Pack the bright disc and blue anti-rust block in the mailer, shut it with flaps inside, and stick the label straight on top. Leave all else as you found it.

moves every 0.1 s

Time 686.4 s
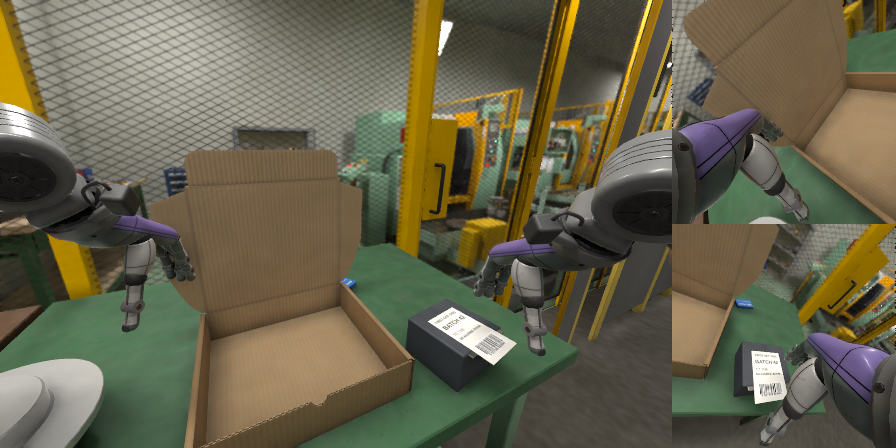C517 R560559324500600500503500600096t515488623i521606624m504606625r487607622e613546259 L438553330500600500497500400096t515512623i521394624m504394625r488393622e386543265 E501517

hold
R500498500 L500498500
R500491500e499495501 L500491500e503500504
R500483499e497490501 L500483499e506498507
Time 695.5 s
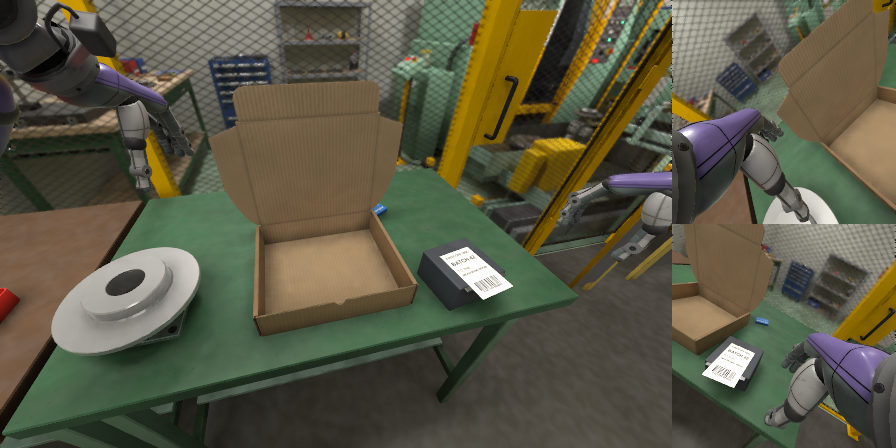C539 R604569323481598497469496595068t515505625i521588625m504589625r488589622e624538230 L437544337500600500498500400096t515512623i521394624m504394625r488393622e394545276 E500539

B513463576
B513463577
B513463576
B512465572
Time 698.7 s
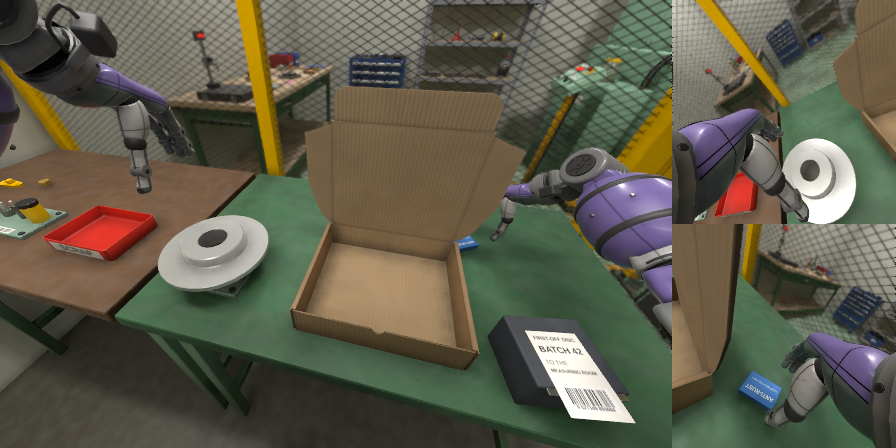C539 R591601367480598497468497595068t515505625i521588625m504589625r488589622e597562275 L437544337500600500498500400096t515512623i521394624m504394625r488393622e394545276 E500539

R494508503
hold
hold
R500500500
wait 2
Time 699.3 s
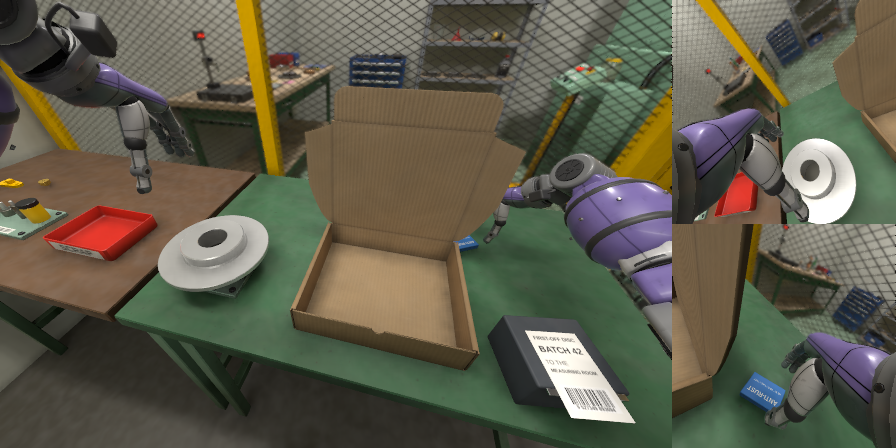C539 R589603368481598497468497595068t515505625i521588625m504589625r488589622e596563275 L437544337500600500498500400096t515512623i521394624m504394625r488393622e394545276 E500539

R498503499500501500500
R496507499
R495512499500502500500
R493515499500503500500
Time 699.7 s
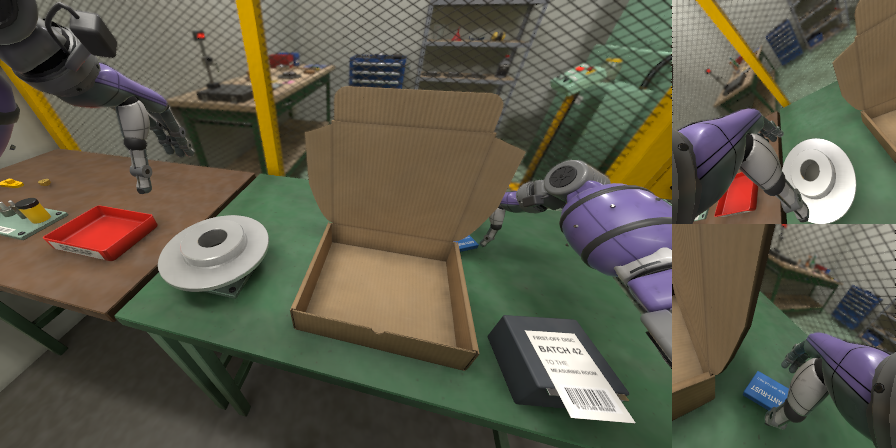C539 R587606368480598497470497595068t515505625i521588625m504589625r488589622e596564275 L437544337500600500498500400096t515512623i521394624m504394625r488393622e394545276 E500539

R494519498
R495519499
R497516499
R498510500
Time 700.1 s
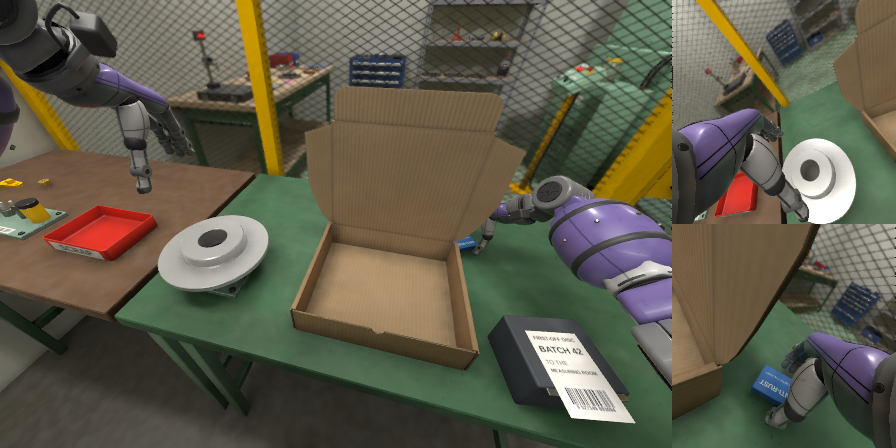C539 R585613367481598497471497596068t515505625i521588625m504589625r488589622e595568273 L437544337500600500498500400096t515512623i521394624m504394625r488393622e394545276 E500539

R499505500
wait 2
Rt500501500i500497500m500497500r500497500
Rt500506500i500492500m500492500r500492500
Rt500510500i500488500m500488500r500488500
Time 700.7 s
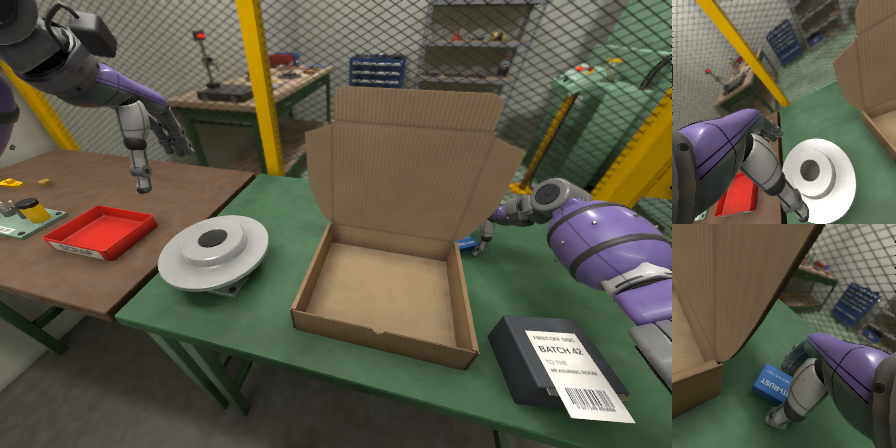C539 R585614367481598497471497596064t515506625i521585625m504585625r488585622e594568273 L437544337500600500498500400096t515512623i521394624m504394625r488393622e394545276 E500539

Rt500510500i500488500m500488500r500488500
Rt500510500i500495500m500493500r500495500
Rt500509500i500495500m500495500r500495500
Rt500506499i500495499m500498499r500494500
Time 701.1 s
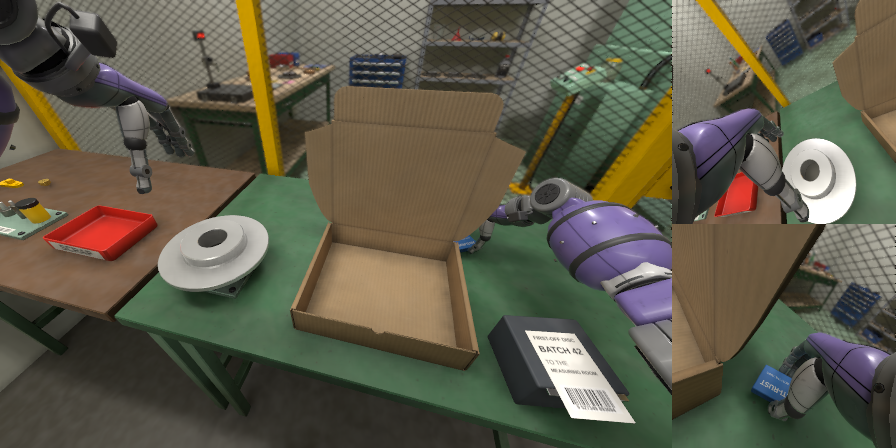C539 R585614367481598497471497596043t515517625i521575626m504575625r488575622e594568273 L437544337500600500498500400096t515512623i521394624m504394625r488393622e394545276 E500539

Rt501523494i499484496m500492497
R500500500t503538486i499476493m500488496r500494499
R501497500500501500500t503540485i499476493r500493498
R502493500t503540485i500474492m501486496
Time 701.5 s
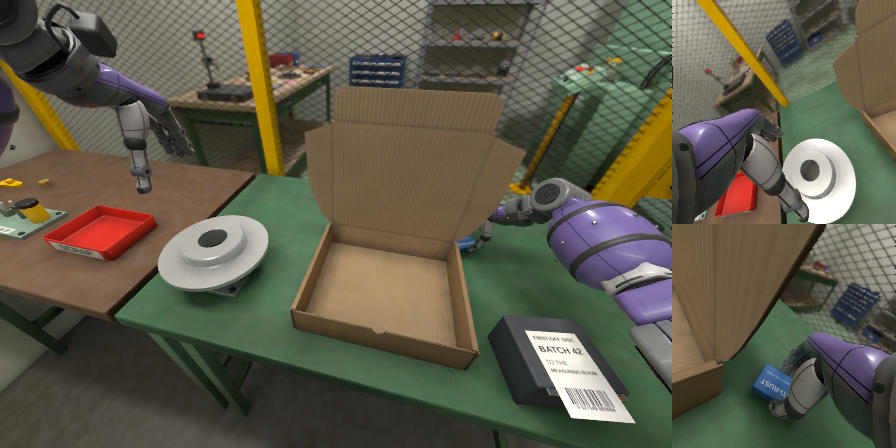C539 R585613367481598497472497596039t516519624i520573625m504573624r487571622e595568273 L437544337500600500498500400096t515512623i521394624m504394625r488393622e394545276 E500539

R504486499t502538487i500475493m501487497
R507479498t501534489i500478494m501489497r501495499
R512474496t500528492i500482496m500491498r501497499e512487497
R516471494500501500500t499521495i500486497m500494499
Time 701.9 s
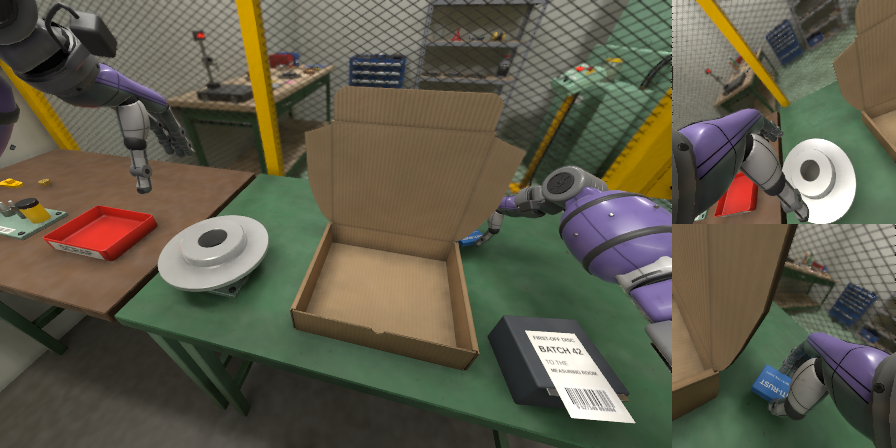C539 R588606366481598498472497596039t516518624i521572625m504572625r488571621e598565272 L437544337500600500498500400096t515512623i521394624m504394625r488393622e394545276 E500539

R521470489500502500500t498515497i500489498m500495499r500499500
R522471482500502500500t498511498i500492499m500496499r500499500
R524472472500505500500t499510499i500493499m500497500
R523474465500507500500t500514498i500492499
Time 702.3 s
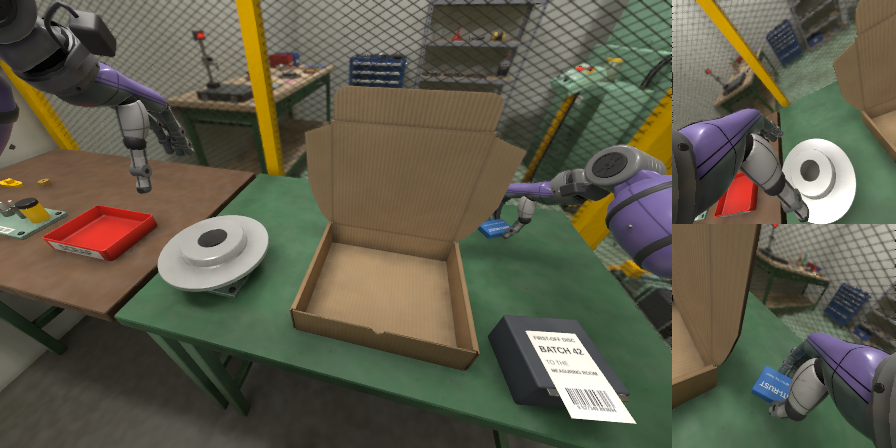C539 R597594359481598499476496597041t515516624i521572625m504572625r488572622e606561265 L437544337500600500498500400096t515512623i521394624m504394625r488393622e394545276 E500539

R520478462500508501500t501521496i499489498m500495499r500498499
R518480462499508501500t502523495i499488497m500494498
R513486472499506500500t502523495i499487497m500493498
R508491482500504500500t501522496
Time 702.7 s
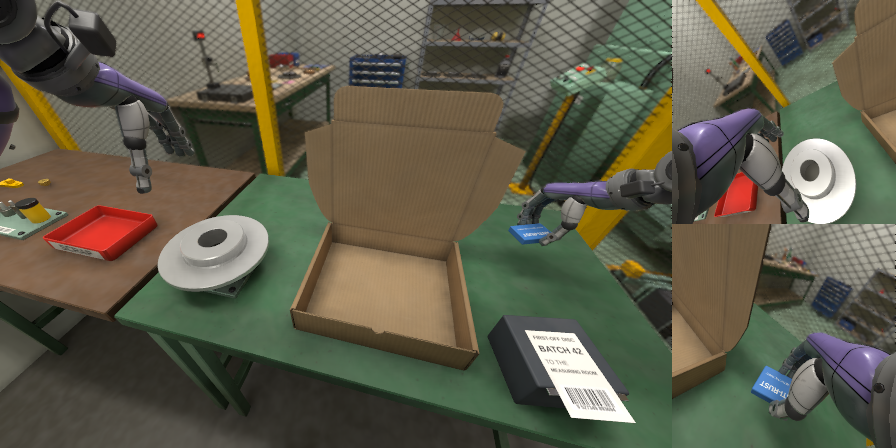C539 R604585345481598501487497599040t515517624i521572625m504572625r488571621e616557249 L437544337500600500498500400096t515512623i521394624m504394625r488393622e394545276 E500539

R503496492
hold
R500500500t501521496r500499500
Rt501520496
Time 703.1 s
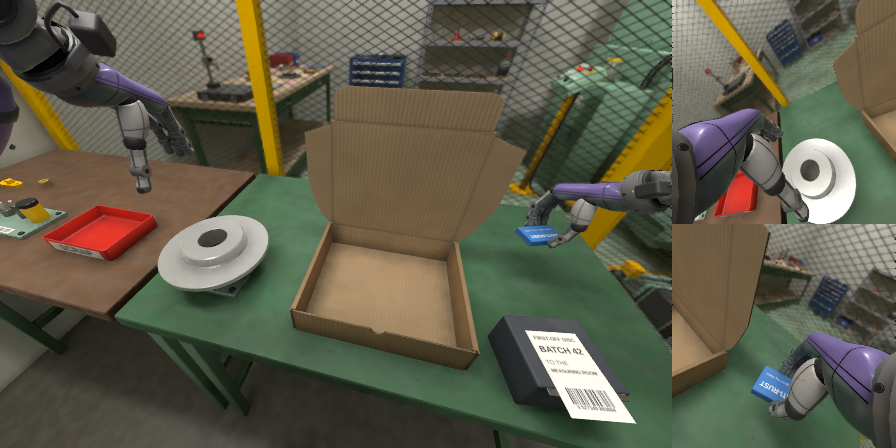C539 R605584342481598501489496599040t515517625i521572625m504572625r487572621e618556246 L437544337500600500498500400096t515512623i521394624m504394625r488393622e394545276 E500539

R500500500499500500500t501519497i500488498m500494499 B500501499
B497505494
R500500500 B493512484
Rt501517497i500489498 B488520473
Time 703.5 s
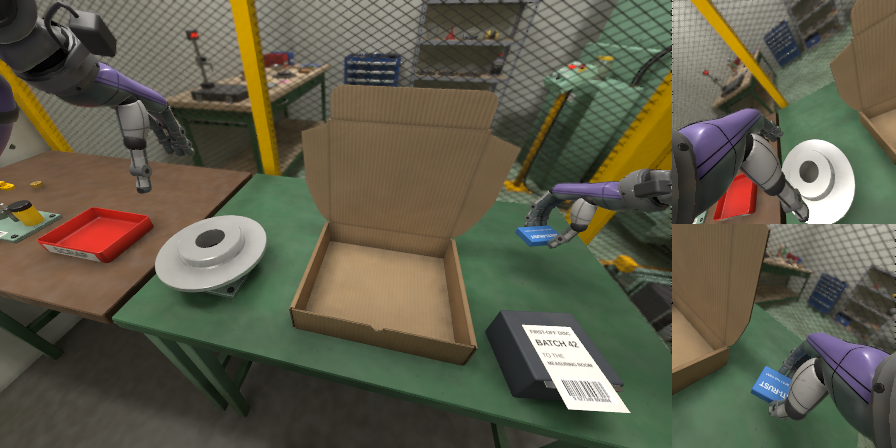C540 R605585342480598500489497599040t515517625i521572626m504571626r487572621e618556248 L437544337500600500498500400096t515512623i521394624m504394625r488393622e394545275 E500539

Rt501515498i500491498m501495499 B484528464
Rt501513498i500492498m501496499r500499500 B481532459
Rt501512498 B481533457
Ri500493499 B482531459
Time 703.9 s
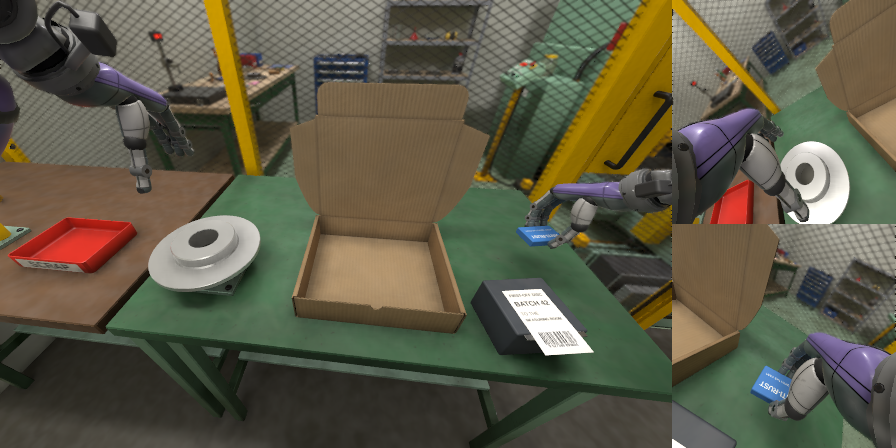C539 R605584342481598501489497599041t515516625i521571626m504571626r487572622e619556249 L437544337500600500498500400096t515512623i521394624m504394625r488393622e395545276 E500539

Rt501515498i500492499 B485526465
Rt501519497i499490498m500495499 B489520474
Ri499489497m500495498 B494511486
Rt501517497
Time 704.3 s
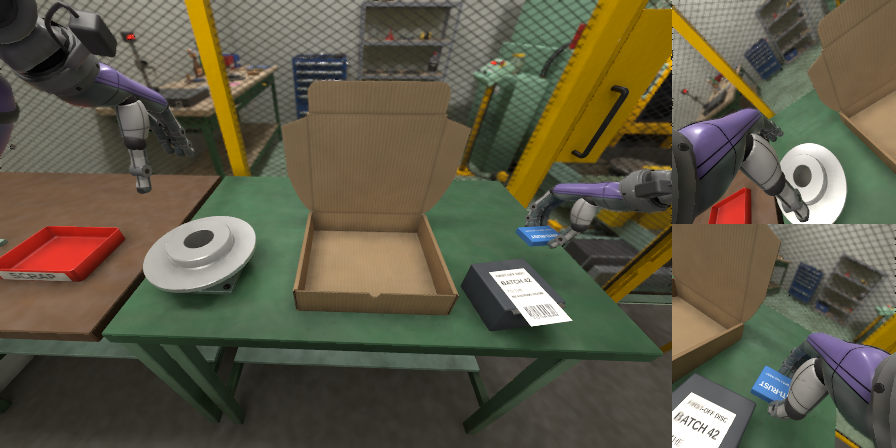C539 R605584342481598501489497599040t515517625i521572626m504571626r487572622e618556247 L437544337500600500498500400096t515512623i521394624m504394625r488393622e395545277 E500539

Rt501516497i500490498
Rt501518497
Rt501521496i500488498m500494499r500498500
Ri499488497
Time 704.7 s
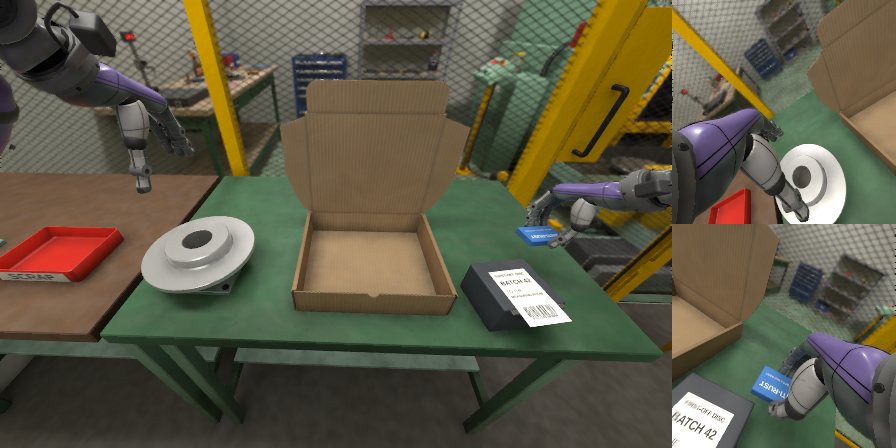C539 R605584342481598501489497599040t515517625i521572626m504571626r487571622e618556247 L437544337500600500498500400096t515512623i521394624m504394625r488393622e394545276 E500539

Rm500494498
Rt501519496m500494498
Rt501518497i500490498m500495498
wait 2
Rt501520496i500489497 Lm500501500
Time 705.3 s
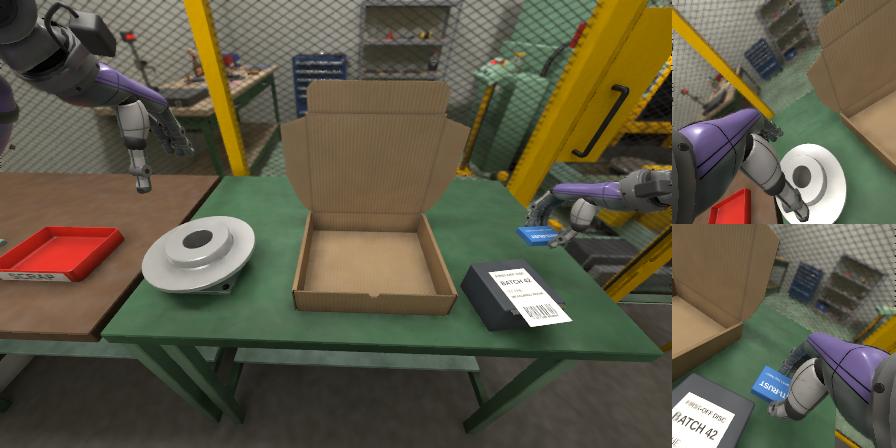C539 R605584342481598501489497599040t515516625i521572626m504571625r487571622e618556247 L437544337500600500498500400096t515512623i521394624m504394625r488393622e394545276 E500539

Li498500500m500515500r500508501
Li496500500m500547485r500538496
Li495500500m501555465r502563471
Lm502541453r502553450
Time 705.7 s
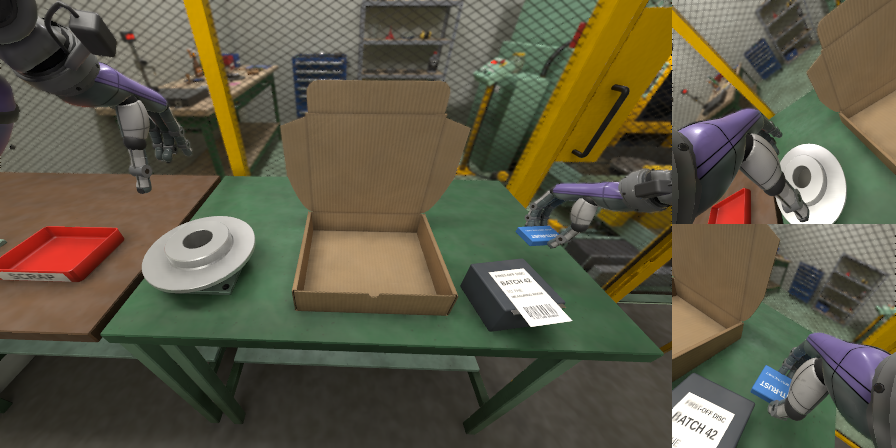C539 R605584342481598501489497599040t515517624i521572625m504571625r487571622e618556246 L437544337500600500498500400080t515512623i517394624m504440610r487435615e394545276 E500539

Li498500500m502517465r503526455
Lr501504474
hold
Lr500499495
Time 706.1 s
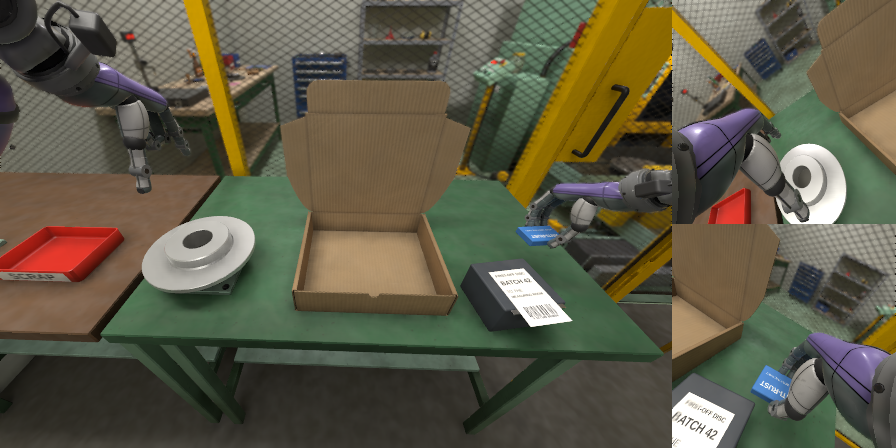C539 R605584342481598501489497599040t515517624i521572625m504571625r487571622e618556246 L437544337500600500498500400072t515512623i515395624m506457575r490460568e394545276 E500539

R498500500t501523495i499487497m500493498r500497499 L500502501t500495501i500505501m500500499r500500498
R495500501t502524495i499486497 L499505503t500489501i500511501e496499496
R489501502500501500500 L497511506501500500500t500488501i500512501e493499492
R481501503500502500500t501523495i500486497r501498500 L494517510502501500500t500489499i500513495e492502490
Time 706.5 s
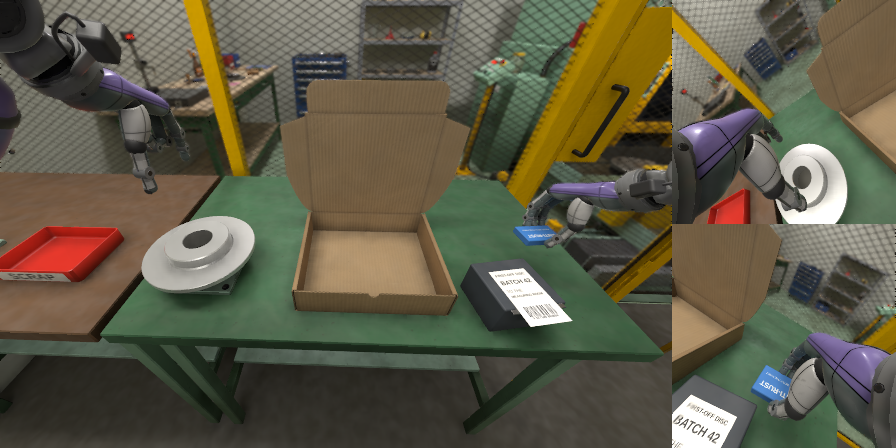C539 R603584343481598501489497599040t516517625i520572625m504571625r487570621e617556247 L437546338500600501498501400056t515502624i515405625m506457574r490460566e392545275 E500539

R475501504500503500500 L492524514502501500500t500490494i500513487e493508490
R470502505500504500500 L491528518502501500500t500488486i501513483
R468501505501504500500t500522495i500487497 L491531519503501500500t501489484i500503492
R468502505501503500500 L491532519503501500500t500496491i500503495
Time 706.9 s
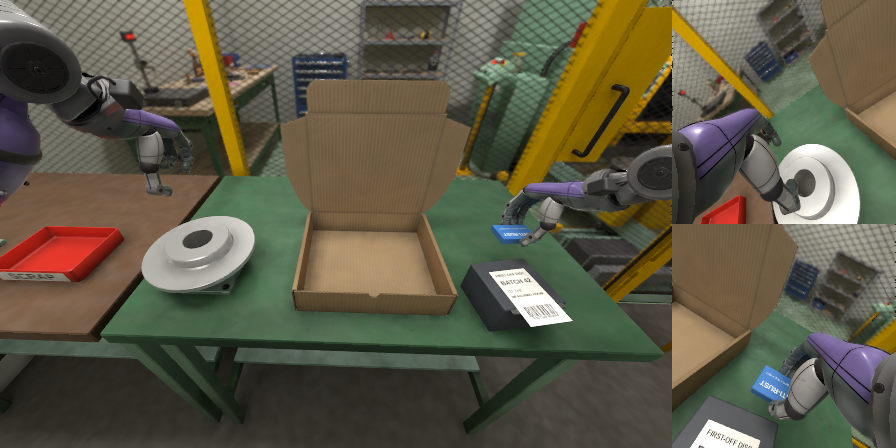C539 R591585345481598502494497600040t516517624i521572625m504571625r488571622e616558249 L433557345500600503497503400033t516487612i516421610m506457574r490460566e390549271 E500539

R474501504500502500500t500521496 L491532519503501500500t499499498i499500500e500518494
R481501503500502501500 L491531519503501500500t499495500i500506498m500500499r500500499e502518495
R487501503 L491533519503501500500t500498498i500501499m500500501r500500499
L491531519504500500500t500495500i500505499m500500499
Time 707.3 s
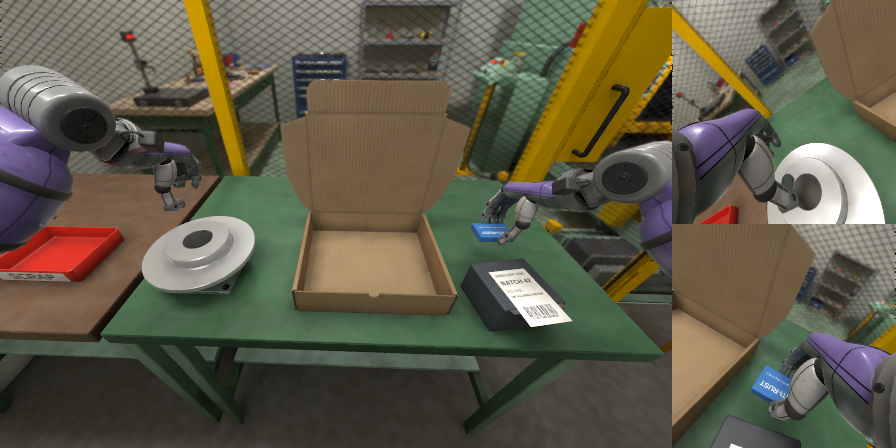C539 R583586347480598503497496600040t516517624i521572625m504571625r488571622e614561252 L430570353500600507495507400027t515483609i516424608m506457574r490460566e391556269 E500539

R498501500 L492533518503500500500t501501498i500498499m500500501r500500501
L493533516502500500500r500500501
L493532513502501500500
Rt500520496i500488497m500494498r500498499 L495530510
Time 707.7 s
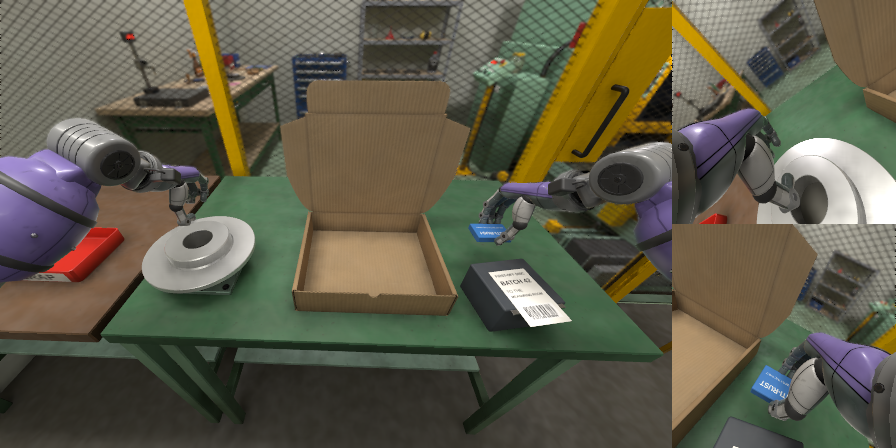C539 R582586347480598503497496600040t516517624i521572625m504571625r488571622e614561252 L427583360501600510495510401029t516484607i516423607m506457575r490460566e392562268 E500539

L496523507
L498516505
L499509503
Rt500521496r500499500 L500504501
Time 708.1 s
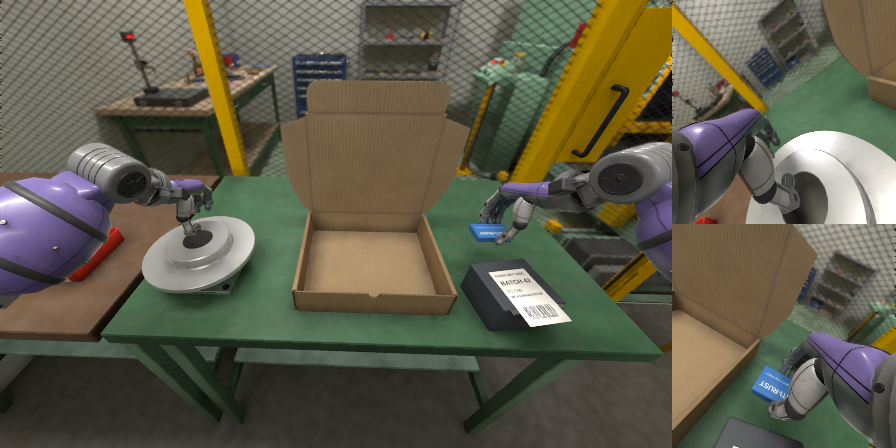C539 R582586347480598503497496600040t515517624i521571625m504571625r488571621e614561252 L426591363501599511494511401029t516484607i516423607m506457575r490460566e393564267 E500539

hold
hold
hold
L500503500
